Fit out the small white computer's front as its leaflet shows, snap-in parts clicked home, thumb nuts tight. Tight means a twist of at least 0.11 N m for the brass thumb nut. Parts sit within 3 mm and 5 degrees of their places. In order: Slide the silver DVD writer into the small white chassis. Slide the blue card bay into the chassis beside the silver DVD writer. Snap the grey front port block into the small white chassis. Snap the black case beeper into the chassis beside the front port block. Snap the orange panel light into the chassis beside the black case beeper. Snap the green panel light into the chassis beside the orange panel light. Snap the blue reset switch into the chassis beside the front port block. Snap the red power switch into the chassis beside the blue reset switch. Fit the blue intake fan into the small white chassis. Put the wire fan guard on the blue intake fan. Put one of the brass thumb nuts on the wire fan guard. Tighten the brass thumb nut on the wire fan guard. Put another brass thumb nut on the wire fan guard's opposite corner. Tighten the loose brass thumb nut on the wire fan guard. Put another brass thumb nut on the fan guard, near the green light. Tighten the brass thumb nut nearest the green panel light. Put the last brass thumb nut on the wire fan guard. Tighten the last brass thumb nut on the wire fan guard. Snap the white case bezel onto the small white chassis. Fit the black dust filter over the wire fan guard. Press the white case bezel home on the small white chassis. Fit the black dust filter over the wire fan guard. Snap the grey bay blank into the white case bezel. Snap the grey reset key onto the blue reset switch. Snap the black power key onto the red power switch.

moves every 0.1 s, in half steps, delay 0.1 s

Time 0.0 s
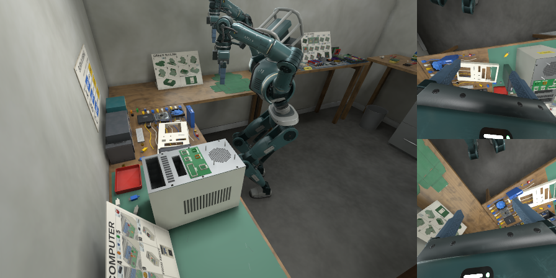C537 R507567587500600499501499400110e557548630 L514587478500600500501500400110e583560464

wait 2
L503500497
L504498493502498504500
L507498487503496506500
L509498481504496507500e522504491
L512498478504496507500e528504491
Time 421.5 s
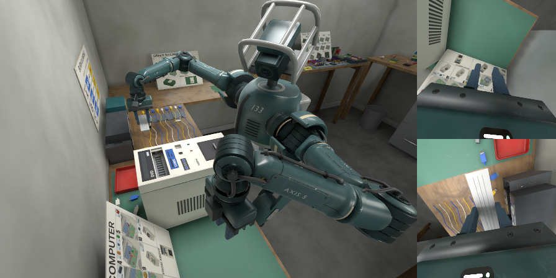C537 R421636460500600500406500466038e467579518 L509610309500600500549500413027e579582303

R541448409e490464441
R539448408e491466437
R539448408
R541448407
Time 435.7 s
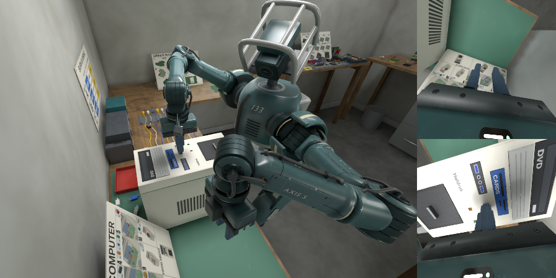C537 R475615385499600500406499465000e472560459 L509610309500600500549500413027e579582303

R500526500
R500528500
R500530500
hold
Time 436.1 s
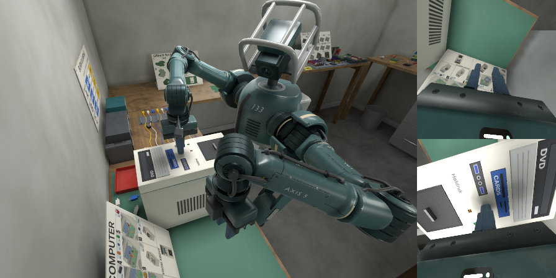C537 R475617385499600499406499466000e472560459 L510610310500600500549500413027e579582303

R500524500
R500512500
R500500500
R500492500
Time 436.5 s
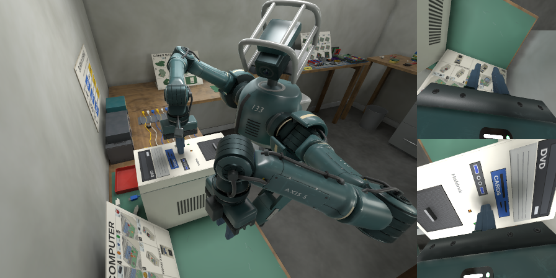C537 R475617385499600500406499465000e472560459 L509610309500600500549500413027e579582303

R500488500
R500490500
hold
hold
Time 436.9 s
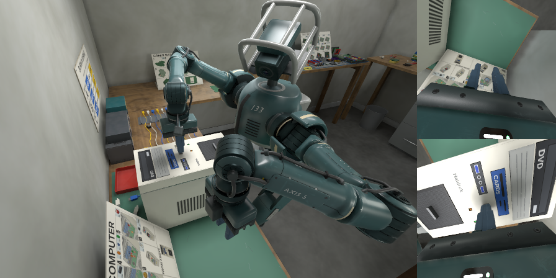C537 R475616385499600500406500465000e472560459 L509610309500600500549500413027e579582303

hold
R492486514500498500538
R481476535500496500500
R467482562500494500500e487488564
R456498585500492500500
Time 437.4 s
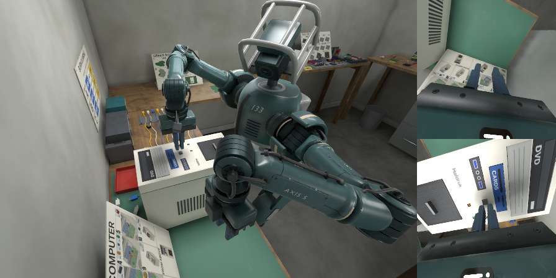C537 R473613388499600500407499464011e471559462 L509610309500600500549500413027e579582303

R451512596500492500500
R450520598501492499500
R449528595501490499500
R451534594500488500500e489526591
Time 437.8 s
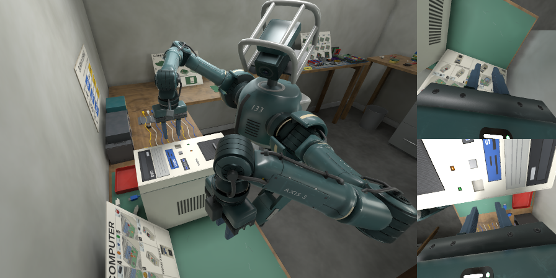C537 R464615406499600500409499459038e467560481 L509610309500600500549500413027e579582303

R452542592500488500500e494528588
R454544591500490500500e497532585
R455546589501492499500e500536579
R455546589501492499500e505536576
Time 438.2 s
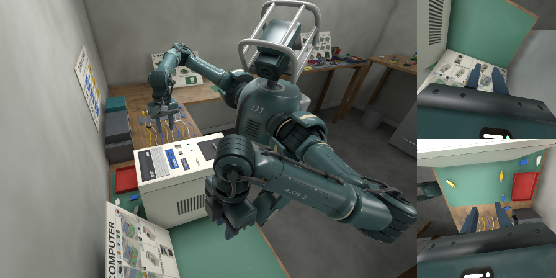C537 R454623426500600499413499451038e465567500 L509610309500600500549500413027e579582303

R455548589501490501500
R454546591501490501500
R454546591500490500500
R452546589500490500500
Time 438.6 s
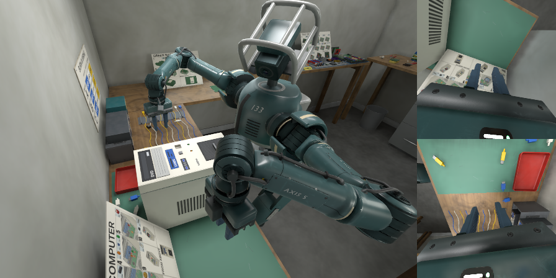C537 R445633444500600500416499446038e467575516 L509610309500600500549500413027e579582303

R453548588500490500500
R452546589501490501500e524528550
R454546591501490501500
R455544589500490500500
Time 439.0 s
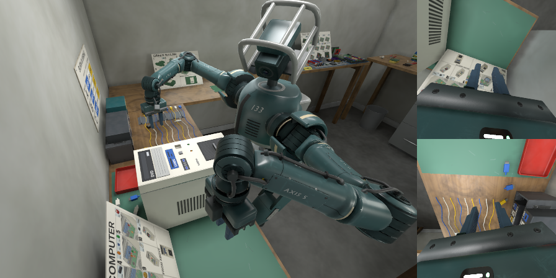C537 R435643463500600500420500440038e471583528 L509610309500600500549500413027e579582303

R455546589500492500500
R452548589501492501500
R452548589501490501500
R454546591500490500500
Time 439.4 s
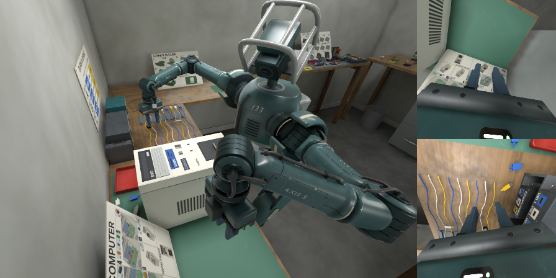C537 R425652482500600499424499435038e476589536 L509610309500600500549500413027e579582303

R455546589500490500500e512512514
R455546589500490500500
R453544588501490501500
R454546591501490501500
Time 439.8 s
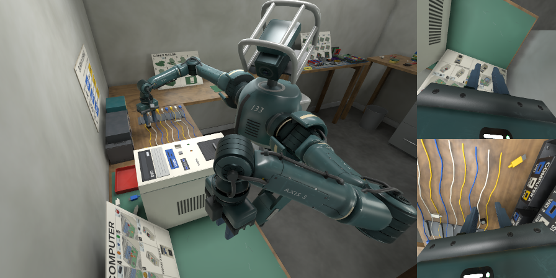C537 R416662501500600499429499429038e478592539 L509610309500600500549500413027e579582303

R453546588501490501500
R456544582500492500500
R464534568500494500500
R473524549501494501500
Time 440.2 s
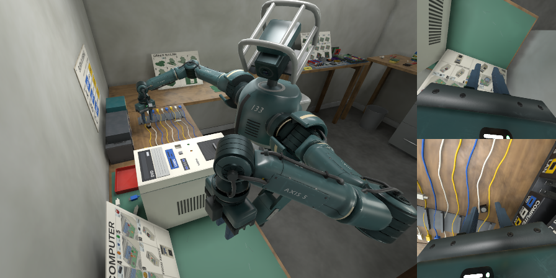C537 R407671519500600500434500425038e476596537 L509610309500600500549500413027e579582303

R485512525
hold
hold
hold
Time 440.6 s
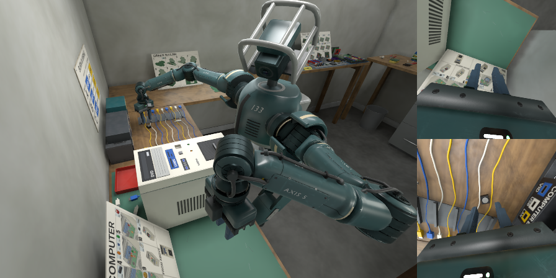C537 R403675526500600500436500423038e474598535 L509610309500600500549500413027e579582303

R504526501499506501500
R506552503499510501500
R506560503
R501546499
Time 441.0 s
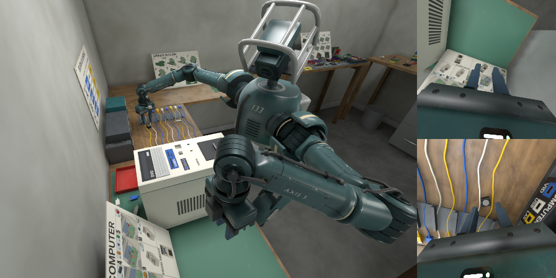C537 R404680526499600500434499425038e474600535 L509610309500600500549500413027e579582303

R501524499
R500508500500500500500
hold
R500500500500500500474
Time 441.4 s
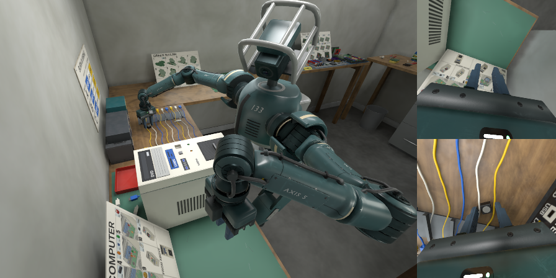C537 R404686526499600500433499426038e473603534 L509610309500600500549500413027e579582303

hold
hold
hold
hold
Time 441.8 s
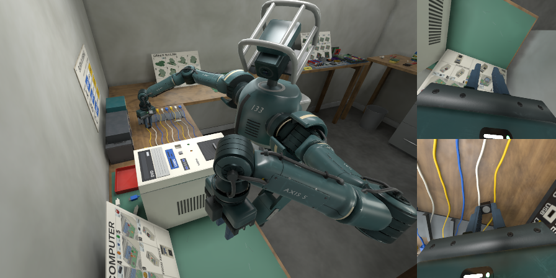C537 R404686526499600500433499426021e473603534 L509610309500600500549500413027e579582303

hold
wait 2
R504476490500502500500
R511452477e512472514 Le500500500
R525442452500504500500e516468521
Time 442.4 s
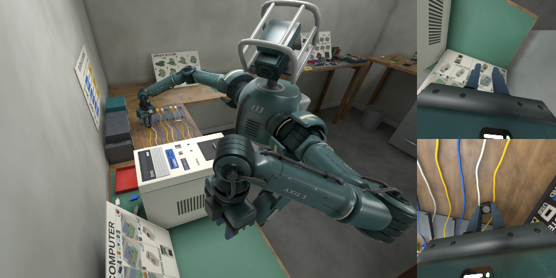C537 R405683525499600500432499426021e474602535 L509610309500600500549500413027e579582303

R539446429501508499500e519474521
R545448414499510499500e519474518
R546448409499510499500
R549448406499510499500
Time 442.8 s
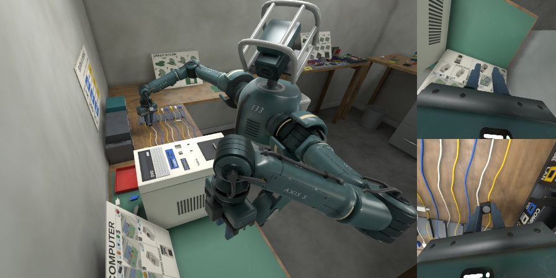C537 R412671510499600500428499430021e478596539 L509610309500600500549500413027e579582303

R549446406501510499500
R548446408500510500500
R548446408499510499500
R549448406499510499500
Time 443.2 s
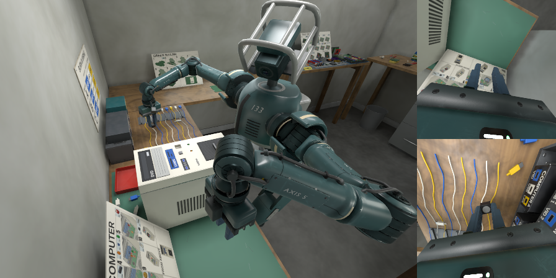C537 R422660491499600500424499436021e478592539 L509610309500600500549500413027e579582303

R548446405499510499500
R548446408499510499500e476466464
R548446408499508499500
R548448408501508499500
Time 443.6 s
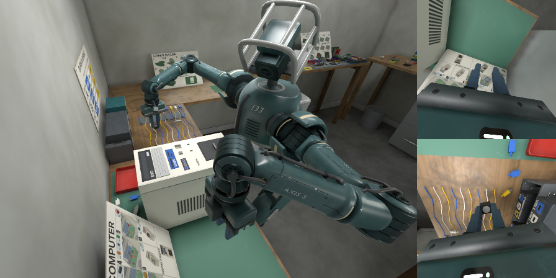C537 R432649471499600500419499441021e475587534 L509610309500600500549500413027e579582303

R548448408501510499500
R546446406500510500500
R548446408499510499500e478458438
R548446408499510499500e481454433
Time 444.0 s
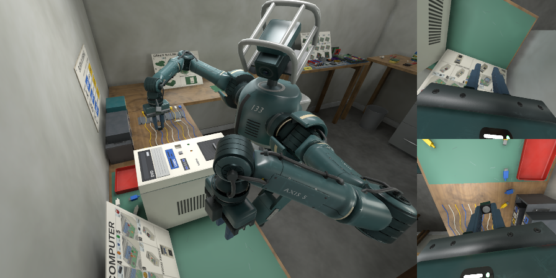C537 R442638452499600500415500447021e469580523 L509610309500600500549500413027e579582303

R548446408500510500500e483456427
R548448408500510500500e487458423
R548448408500510500500
R548446408497510500500
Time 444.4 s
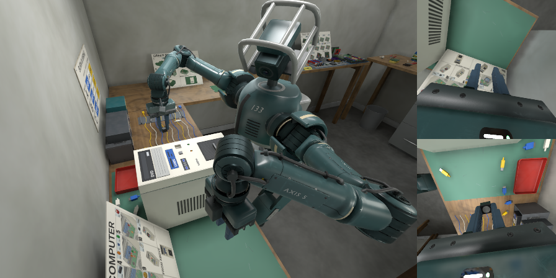C537 R452627433500600501412500453021e465570508 L509610309501600500549500413027e579582303

R548446408497510500500
R549448406500510500500
R548452405500510500500e515462408
R549464404500510500500e519468406
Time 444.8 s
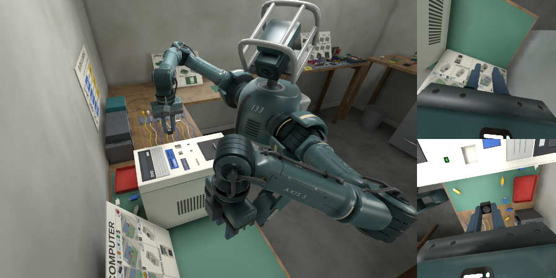C537 R462616413500600500409500460021e465563490 L509610309500600500549500413027e579582303

R548480405499508499500e520480409
R538500424499506499500
R525512450499504501500
R513512477499502501500
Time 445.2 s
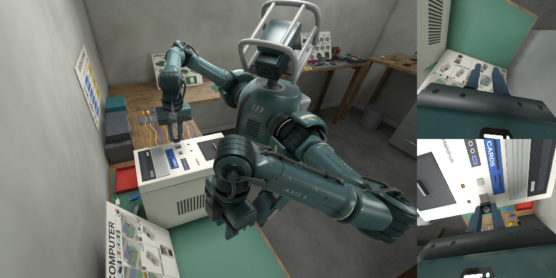C537 R471612396500600500406500465021e469558471 L509610309500600500549500413027e579582303

hold
hold
hold
R499506501506500503500
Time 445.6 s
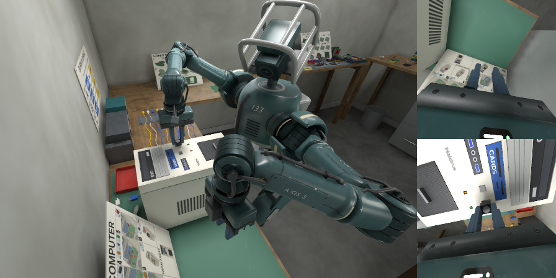C537 R472613394500600500406500465021e470558468 L509610309500600500549500413027e579582303

R499512501511500505500
R499514501510500504500
R500514500507500501500
R499516501
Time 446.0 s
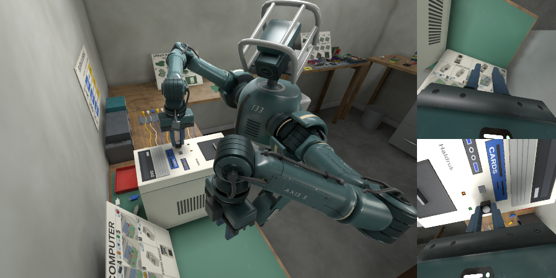C537 R471616394497600506406500465021e471558466 L509610309500600500549500413027e579582303

R500518500
R500512500
hold
hold
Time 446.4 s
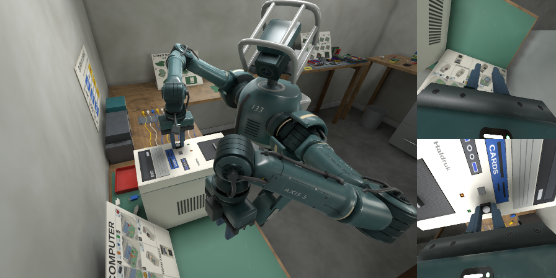C537 R471618394498600507406500465021e470559465 L509610309500600500549500413027e579582303

R500502500500500500510
R500502500500500500508
hold
hold
hold
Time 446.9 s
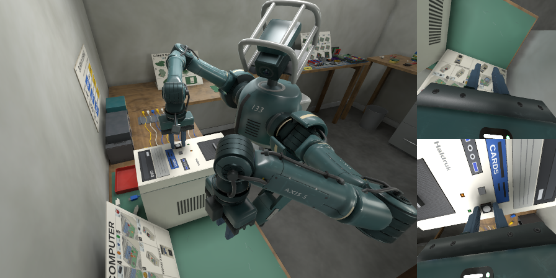C537 R472618394498600507406500465028e470559465 L509610309500600500549500413027e579582303

R499494499496500499500
R499488499491500497500
R500484500490500496500
R500486500491500497500
R500492500
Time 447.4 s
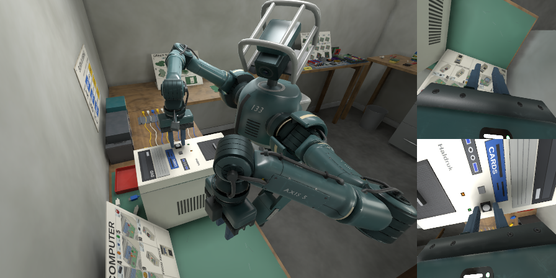C537 R471616394499600502406500465029e469559467 L509610309500600500549500413027e579582303

R500496500
hold
R500500500500500500471
hold
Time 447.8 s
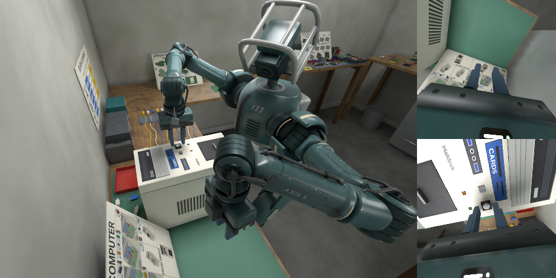C537 R471615394499600500406500465029e469559469 L509610309500600500549500413027e579582303

hold
hold
hold
hold
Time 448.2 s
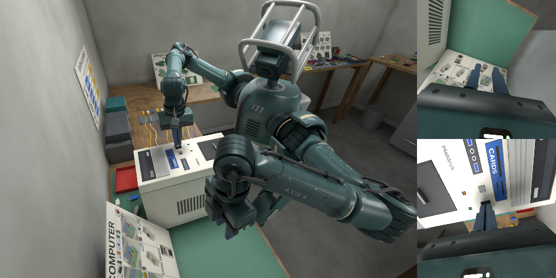C537 R471615394499600500406499465000e469559469 L509610309500600500549500413027e579582303

R500502500
R500512500
R500522500
R500526500
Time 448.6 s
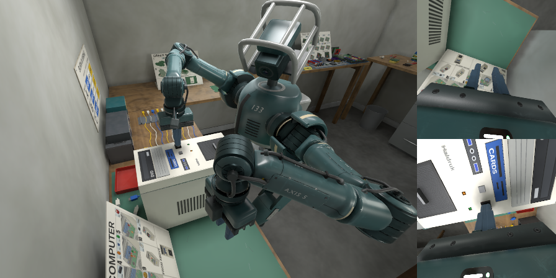C537 R471616394499600500406499465000e469560469 L509610309500600500549500413027e579582303

R500528500
R500530500
R500528500
R500518500
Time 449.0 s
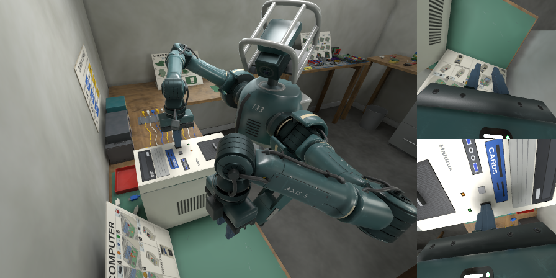C537 R471617394499600499406498466000e469560469 L510610309500600500549500413027e579582303

R500506500
R500496500
R500488500
hold
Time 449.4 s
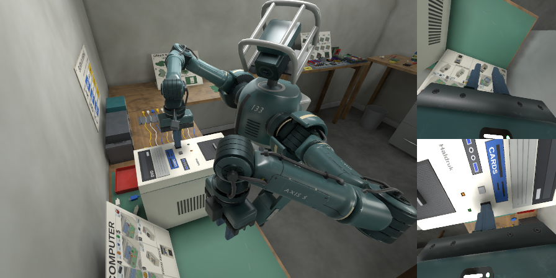C537 R471617394500600500406500465000e469560469 L509610309500600500549500413027e579582303

hold
hold
R502480510500500500540 L500500500500500500540
R504460523500500500540 L500500500500500500540
